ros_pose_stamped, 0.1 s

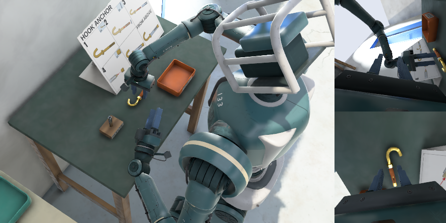R 479 -80 839, -1 0 -100, 99 13 -1, 38. L 335 27 969, 28 -92 29, 56 -9 -82, 40. Base. Camera 7 586 2043, 24 -46 -85, -84 -53 6
right_pose: {position: {x: 0.4786, y: -0.0796, z: 0.8395}, orientation: {x: -0.658, y: -0.753, z: 0.002, w: 0.003}}
right_gripper: {position: 0.0378}
left_pose: {position: {x: 0.3350, y: 0.0267, z: 0.9687}, orientation: {x: 0.073, y: 0.592, z: -0.734, w: 0.325}}
left_gripper: {position: 0.0404}
base: {forward: 0.0000, left: 0.0000, turn_left: 0.000}

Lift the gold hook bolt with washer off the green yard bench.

right_pose: {position: {x: 0.4794, y: -0.0795, z: 0.8204}, orientation: {x: -0.658, y: -0.753, z: 0.001, w: 0.003}}
right_gripper: {position: 0.0370}
left_pose: {position: {x: 0.3352, y: 0.0269, z: 0.9688}, orientation: {x: 0.073, y: 0.592, z: -0.734, w: 0.325}}
